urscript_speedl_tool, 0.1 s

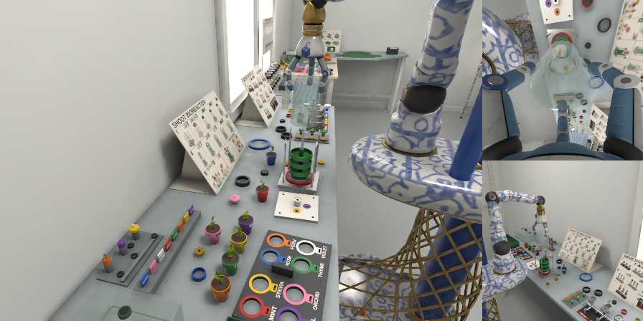R 207 234 921, 0 100 1, -63 -1 78, 89, tips 0 -54 147, 45 26 146, -45 26 147. Base. Camera 602, -1 48 88, 100 2 0

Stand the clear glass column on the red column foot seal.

speedl(in_tool([-0.001, 0.006, 0.052, 0.06, 0.02, -0.13]), a=5)
rq_move(121)
set_thumb([0.000, 0.000, 0.000])
set_index([0.000, 0.000, 0.000])
set_middle([0.000, 0.000, 0.000])
set_base([0.000, 0.000, 0.00])
